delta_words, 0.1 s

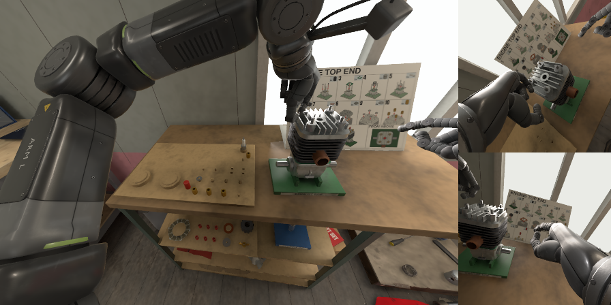R 358 230 232, -32 82 47, 30 -38 87, 0, tips 33 78 94, 29 110 121, 5 40 64, -10 38 59, -22 37 55. L 143 174 324, 0 100 1, -63 0 -78, 17, tips 18 -24 107, 17 -69 108, 6 -43 74, -10 -40 66, -22 -39 60. Base. Head 25 30. Camera 409, -5 64 77, 100 8 0

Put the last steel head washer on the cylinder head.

R right 1 tipaway 0t500501500i500500500m500500500r500499500l500500500 L left 50 down 30 away 7 cw 10 open 1t500500500i500499500m500500500r500500499l500500500 B500500500 E500500
